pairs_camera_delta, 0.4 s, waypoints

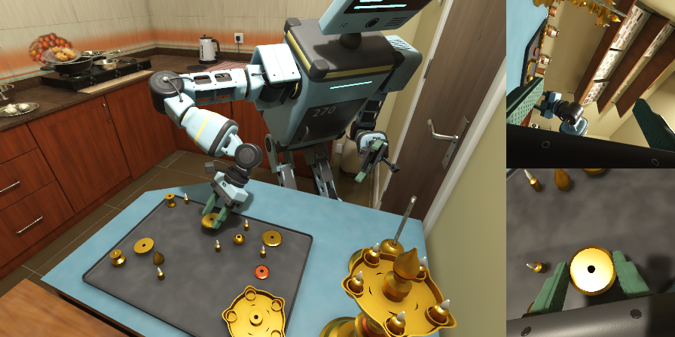R -118 141 735, -52 84 15, -54 -46 70, 53. L 367 -16 830, -56 28 -78, 24 -85 -47, 110. Base. Camera 578, -1 -83 -56

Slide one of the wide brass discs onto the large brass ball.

R: position x=+40 y=-53 z=-54 rotation rx=-0.5 ry=-6.8 rz=-4.1 grip=-10 | L: position x=+0 y=+0 z=+0 | base forward=+0 left=+0 turn_left=+0.0
